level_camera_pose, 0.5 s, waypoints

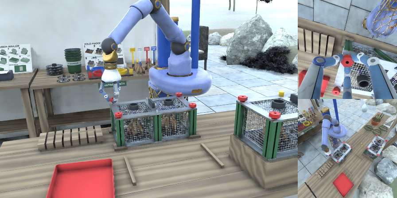R -186 412 1208, -1 100 -1, 100 1 2, 23, tips 0 -19 145, 17 10 145, -17 10 145. Base. Camera 584, -1 33 94, 100 3 0
R454603552499600499600501502023t500500500i500500500m500500500 B500500500

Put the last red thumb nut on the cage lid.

R454605552499600499600501502008t500521488i471485480m529484480
